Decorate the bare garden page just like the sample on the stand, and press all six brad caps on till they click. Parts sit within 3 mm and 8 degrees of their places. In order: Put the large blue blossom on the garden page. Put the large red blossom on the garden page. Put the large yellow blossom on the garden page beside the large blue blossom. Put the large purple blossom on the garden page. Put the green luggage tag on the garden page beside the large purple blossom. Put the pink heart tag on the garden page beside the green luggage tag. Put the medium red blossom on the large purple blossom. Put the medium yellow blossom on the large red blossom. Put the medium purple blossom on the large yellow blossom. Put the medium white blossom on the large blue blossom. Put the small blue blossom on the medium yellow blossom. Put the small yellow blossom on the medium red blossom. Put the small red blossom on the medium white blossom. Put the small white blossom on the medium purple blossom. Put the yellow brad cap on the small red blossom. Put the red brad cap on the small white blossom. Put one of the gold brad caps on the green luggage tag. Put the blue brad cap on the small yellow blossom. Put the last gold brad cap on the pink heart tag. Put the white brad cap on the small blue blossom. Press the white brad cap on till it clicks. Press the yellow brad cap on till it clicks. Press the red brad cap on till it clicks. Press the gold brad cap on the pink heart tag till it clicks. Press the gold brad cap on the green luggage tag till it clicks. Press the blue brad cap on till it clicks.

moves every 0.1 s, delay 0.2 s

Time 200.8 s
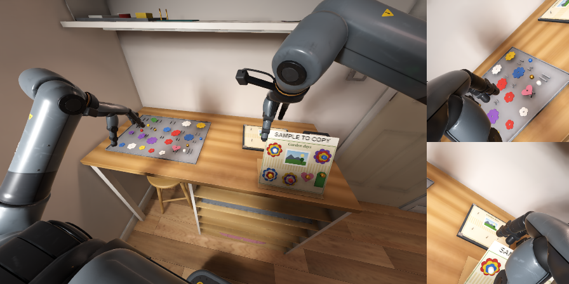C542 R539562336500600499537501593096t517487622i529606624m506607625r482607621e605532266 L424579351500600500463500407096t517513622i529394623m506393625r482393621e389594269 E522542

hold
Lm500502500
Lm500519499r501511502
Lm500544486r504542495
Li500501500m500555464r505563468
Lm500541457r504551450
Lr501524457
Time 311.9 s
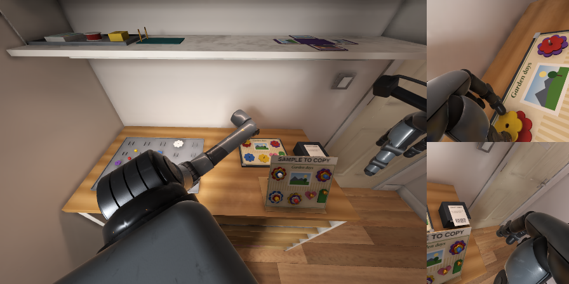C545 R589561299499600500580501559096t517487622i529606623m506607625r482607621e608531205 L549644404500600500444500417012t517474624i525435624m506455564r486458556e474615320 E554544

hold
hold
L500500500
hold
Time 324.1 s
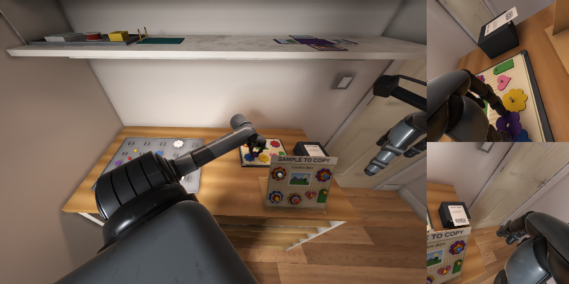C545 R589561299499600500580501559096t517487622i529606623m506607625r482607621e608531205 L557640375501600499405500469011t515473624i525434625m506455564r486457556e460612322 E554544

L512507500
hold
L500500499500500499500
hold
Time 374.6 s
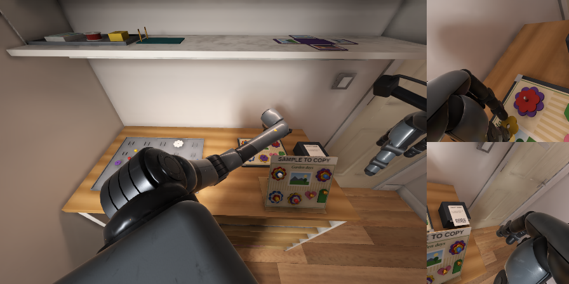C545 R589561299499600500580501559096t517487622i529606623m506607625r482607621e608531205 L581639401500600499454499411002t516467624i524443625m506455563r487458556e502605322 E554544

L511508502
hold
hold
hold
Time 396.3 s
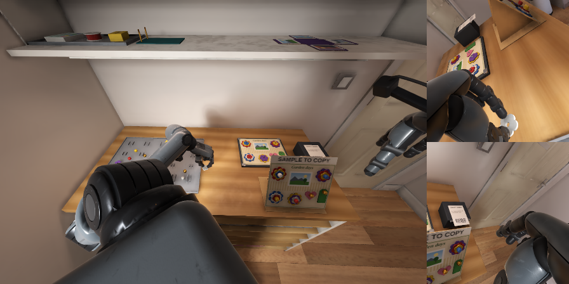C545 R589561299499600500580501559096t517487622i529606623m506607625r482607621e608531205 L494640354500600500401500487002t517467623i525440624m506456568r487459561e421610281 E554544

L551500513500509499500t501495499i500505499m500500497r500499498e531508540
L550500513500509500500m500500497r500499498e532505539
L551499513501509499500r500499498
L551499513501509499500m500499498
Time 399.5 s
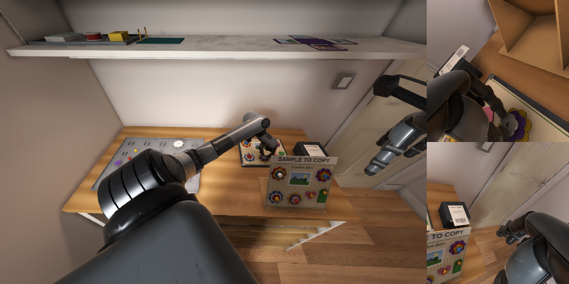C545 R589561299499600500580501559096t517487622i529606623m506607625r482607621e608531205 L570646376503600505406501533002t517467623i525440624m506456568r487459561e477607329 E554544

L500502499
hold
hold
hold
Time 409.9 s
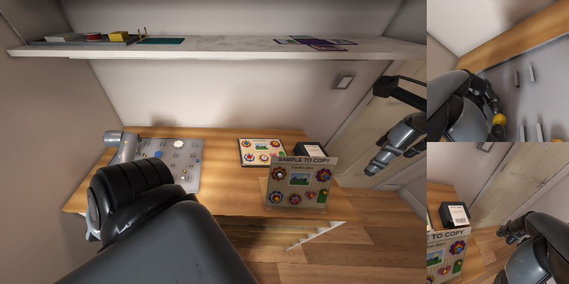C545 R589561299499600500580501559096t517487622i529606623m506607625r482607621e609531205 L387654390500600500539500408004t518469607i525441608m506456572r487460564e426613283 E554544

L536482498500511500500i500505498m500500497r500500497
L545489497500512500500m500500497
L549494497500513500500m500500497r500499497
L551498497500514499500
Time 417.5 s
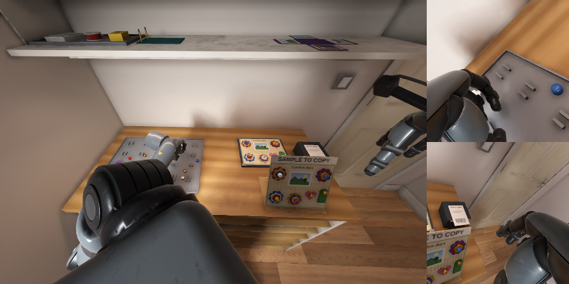C545 R589561299499600500580501559096t517487622i529606623m506607625r482607621e608531205 L454647375500600500477500403012t517474607i526434609m506457574r487460567e426613265 E554544

L449500498500486501500
L448500498500486501500
L448500497500487500500
L449500498500487500500
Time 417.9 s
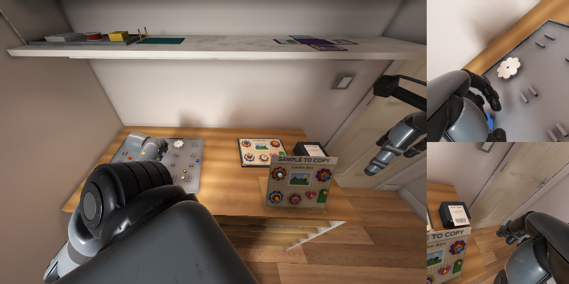C545 R589561299499600500580501559096t517487622i529606623m506607625r482607621e609531205 L431647375500600500498500400012t517474607i526434609m506457574r487460567e422609261 E554544

L448500498500487501500
L449500498500487501500e501502504
L450501498500487501500
L451503498500487501500
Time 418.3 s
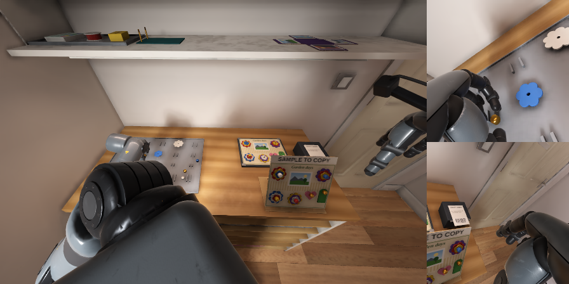C545 R589561299499600500580501559096t517487622i529606623m506607625r482607621e608531205 L408647375501600500518500402012t517474607i526434609m506457574r487460567e420606261 E554544

L458505498500489501500
L468508498500491500500
L480508499501494500500
hold
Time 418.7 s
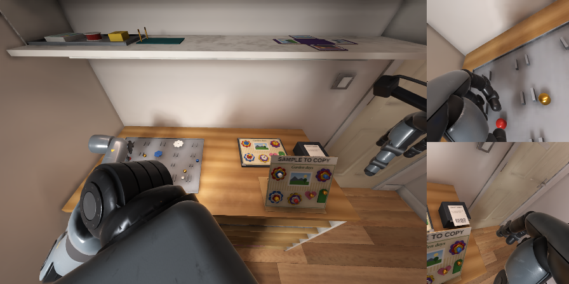C545 R589561299499600500580501559096t517487622i529606623m506607625r482607621e608531205 L387648374500600500536499407012t517474607i526434609m506457574r487460567e419606264 E554544

L499501500500500501500
hold
hold
L505505504
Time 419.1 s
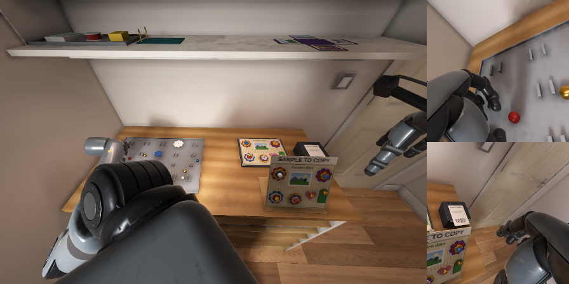C545 R589561299499600500580501559096t517487622i529606623m506607625r482607621e608531205 L382650374501600500541500409012t517474607i526434609m506457574r487460567e419607265 E554544

L508509507
L506511506500501500500
L503511503
L502510501
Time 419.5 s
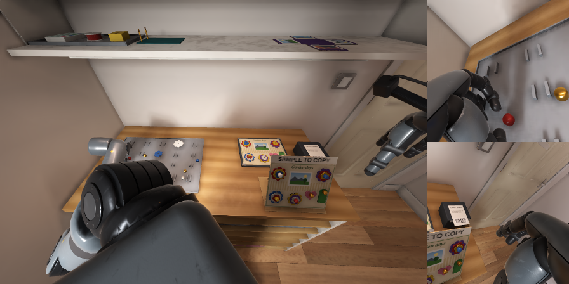C545 R589561299499600500580501559096t517487622i529606623m506607625r482607621e609531205 L384652376500600500540500408012t517474607i526434609m506457574r487460567e420608267 E554544

L501507499
hold
L500502499
hold
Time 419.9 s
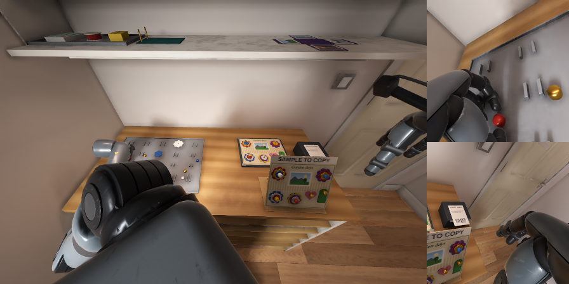C545 R589561299499600500580501559096t517487622i529606623m506607625r482607621e608531205 L385656377500600500540500408012t517474607i526434609m506457574r487460567e421609267 E554544

hold
L500501500t500495500i499505500
L500500499
hold
Li499505500
L499500500t500499500
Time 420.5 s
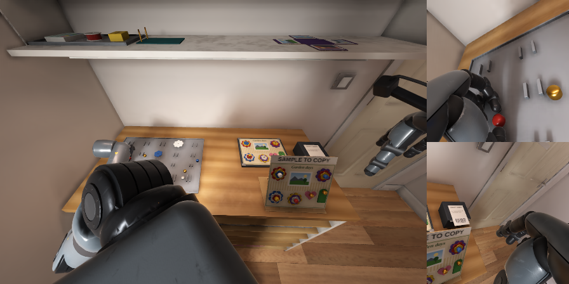C545 R589561299499600500580501559096t517487622i529606623m506607625r482607621e608531205 L385656376500600500540500408008t517471607i525437609m506457574r487460567e421609267 E554544

Lt500499500i500505500
Lt500501500i500500499
L500500500t501499499i500502499m500500499r500500498
L500497500t501497498i500503498m500500497r500500497
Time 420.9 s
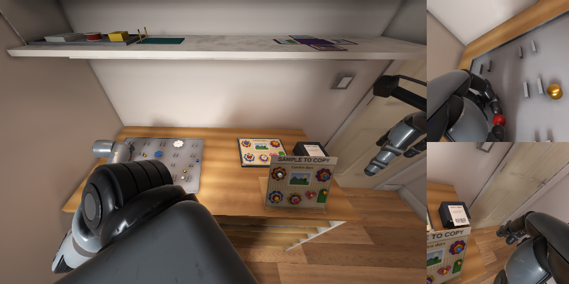C545 R589561299499600500580501559096t517487622i529606623m506607625r482607621e608531205 L384656376500600500540500408004t517470608i525441609m506457574r487460567e421609267 E554544

L501493500
L503486500500501500500t500496499i500504499m500500497r500500497
L508480500500503500500m500500497r500500497
L521478501500507500500t500496499m500500497r500500497
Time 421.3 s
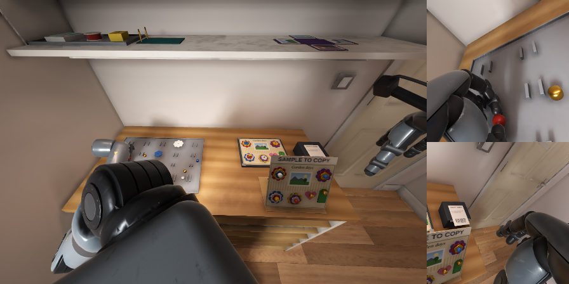C545 R589561299499600500580501559096t517487622i529606623m506607625r482607621e609531205 L384655376500600500540500408003t518469607i525442608m506456572r487460564e421608267 E554544

L535480501500511500500t501495499i500505498m500500497r500500497
L545487501500514500500m500500497r500500497
L550495501500515500500
L551499501500515500500m500500497r500499498
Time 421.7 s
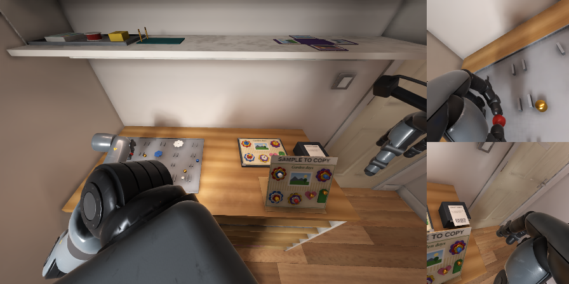C545 R589561299499600500580501559096t517487622i529606623m506607625r482607621e609531205 L394646376500600500530500405003t517469607i525442609m506456568r487460561e419607264 E554544

L551500501500514499500
L552500501500514499500
L552500500500515499500m500499498r500499499
L552500500499515499500
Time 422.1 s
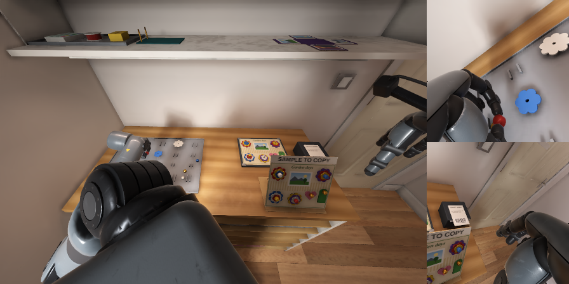C545 R589561299499600500580501559096t517487622i529606623m506607625r482607621e608531205 L416645376499600500508501400002t517468607i525442609m506456565r487459558e421608262 E554544

L553500501499515499500
L552499502500514500500
L552499501500514500500
L552500501500515499500
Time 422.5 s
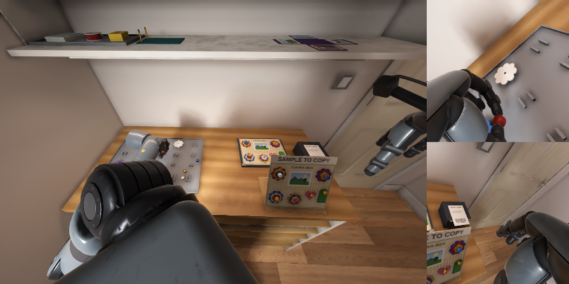C545 R589561299499600500580501559096t517487622i529606623m506607625r482607621e608531205 L439645376500600500486500401003t517468607i525442609m506455563r487458557e422609264 E554544

L551500501500515499500
L552500501500514499500
L552500500500514499500
L553500500500515500500
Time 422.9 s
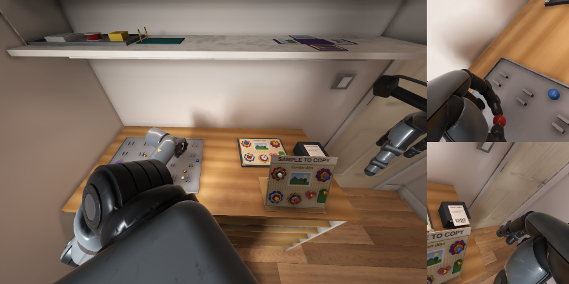C545 R589561299499600500580501559096t517487622i529606623m506607625r482607621e608531205 L461645376500600500464500407003t517468607i525442609m506455563r487458557e424612270 E554544

L552500501500515500500
L552500501500514499500
L552500500500514499500
L551500500500514499500
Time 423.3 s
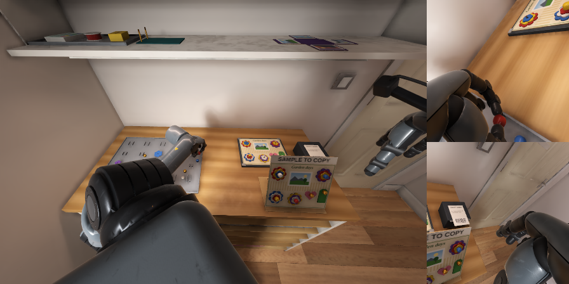C545 R589561299499600500580501559096t517487622i529606623m506607625r482607621e608531205 L484645376499600500445500417003t517468607i525442609m506455563r487458557e427614280 E554544

L552499500500515499500
L553499500500515499500
L553500500500515499500
L553500500500515499500
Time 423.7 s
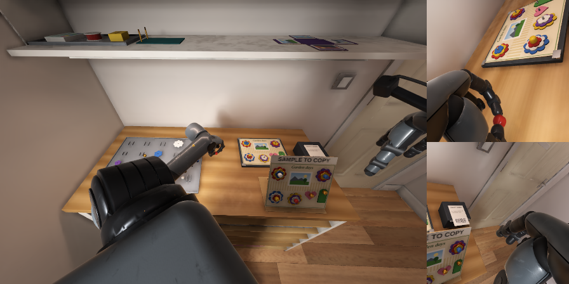C545 R589561299499600500580501559096t517487622i529606623m506607625r482607621e608531205 L507645376500600500428500430003t517468607i525442609m506455563r487458557e433616292 E554544

L553499499500514499500
L552499499500514500500
L552499499500515500500
L552499499500515499500
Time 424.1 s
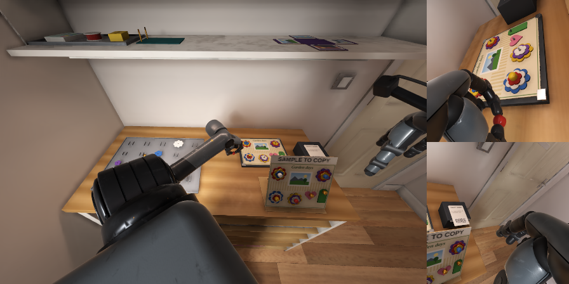C545 R589561299499600500580501559096t517487622i529606623m506607625r482607621e608531205 L530645376500600500415500448003t517468607i525442609m506455563r487458557e444617306 E554544

L553500499500514499500
L550501499500513499500
L545503499500513499500
L535507499501510499500
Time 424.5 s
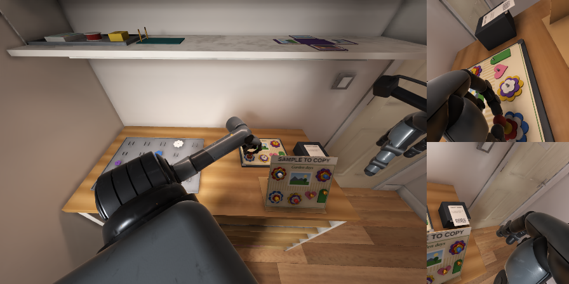C545 R589561299499600500580501559096t517487622i529606623m506607625r482607621e608531205 L553645376499600500405499468003t517468607i525442609m506455563r487458557e460615318 E554544

L523509499501506499500
L511507499500503499500
L503502500
hold
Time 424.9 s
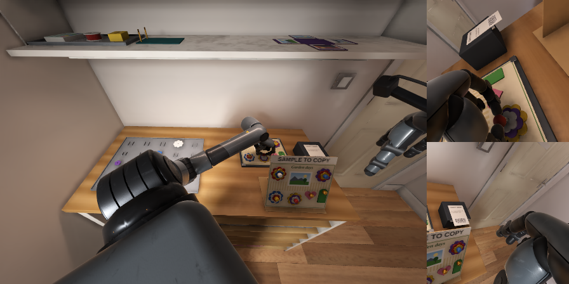C545 R589561299499600500580501559096t517487622i529606623m506607625r482607621e608531205 L568647376499600500402499483003t517468607i525442609m506455563r487458557e472612323 E554544

hold
L500501499
L501503498
L500503498
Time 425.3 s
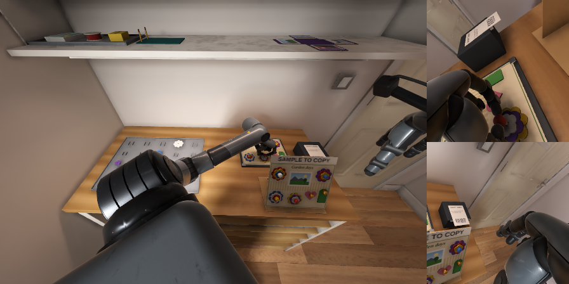C545 R589561299499600500580501559096t517487622i529606623m506607625r482607621e608531205 L569648376500600500401500483003t517468607i525442609m506455563r487458557e473612324 E554544

L499503499
L500504500
L500505500
hold
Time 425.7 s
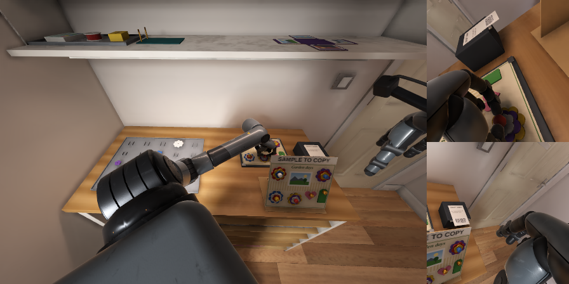C545 R589561299499600500580501559096t517487622i529606623m506607625r482607621e608531205 L569649375500600500401500483003t517468607i525442609m506455563r487458557e472613323 E554544

L500501500
hold
hold
hold
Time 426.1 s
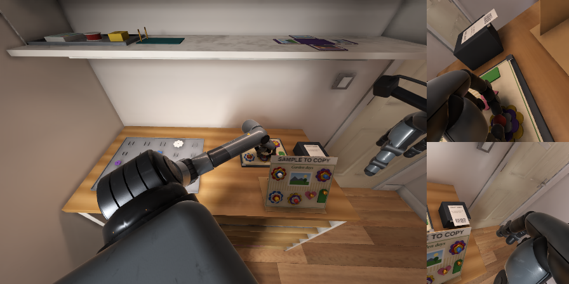C545 R589561299499600500580501559096t517487622i529606623m506607625r482607621e608531205 L569651375500600500401500483003t517468607i525442609m506455563r487458557e473613323 E554544

hold
Lt501498500i500503499
Lt500499500i500501500
Lt500501500i500499500
Lt500502500i500498500
Lt500502499i500497499
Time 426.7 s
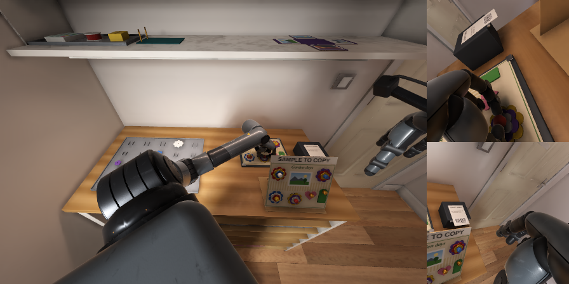C545 R589561299499600500580501559096t517487622i529606623m506607625r482607621e608531205 L569651375500600500401500483004t517469608i525442609m506455563r487458557e473613323 E554544

Lt500503500i500497500
Lt501505500i501493500m500501504r500501504
Lt501503500m500500506r500501505
Li500496500m500499507r500501505
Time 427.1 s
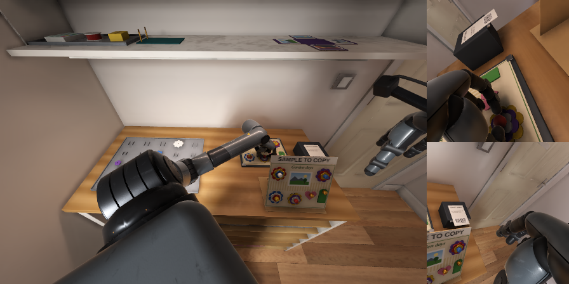C545 R589561299499600500580501559096t517487622i529606623m506607625r482607621e608531205 L569651375500600500401500483007t516471607i525439609m506455563r487458557e473613323 E554544

Lm500500506r500501506
L500498500m500500505
L500496500m500501504
L494493500
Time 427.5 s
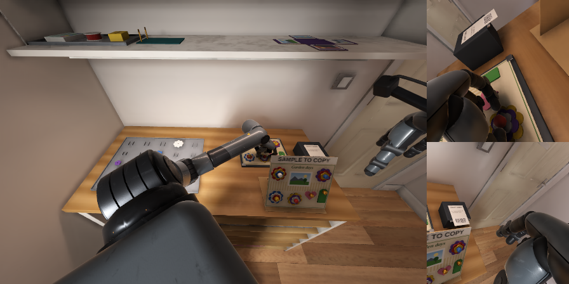C545 R589561299499600500580501559096t517487622i529606623m506607625r482607621e608531205 L569651375500600500401500483013t517474607i526433609m506455571r487460563e473613323 E554544

L485491501500498500500r500500501e489503496
L473492501500494500500
L460495501500490500500
L452498502500487500500
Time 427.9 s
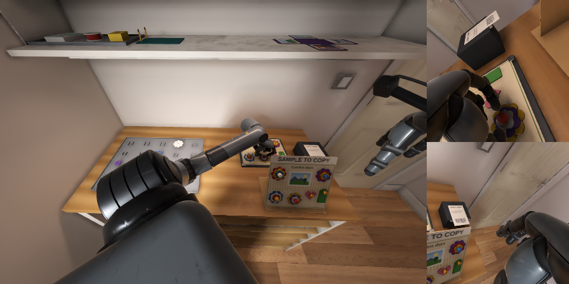C545 R589561299499600500580501559096t517487622i529606623m506607625r482607621e608531205 L566648375500600500402500482013t517474607i526433609m506456574r487460566e470613322 E554544

L449500502500486500500
L448500502500486501500
L449500501499486501500
L447500501499485501500
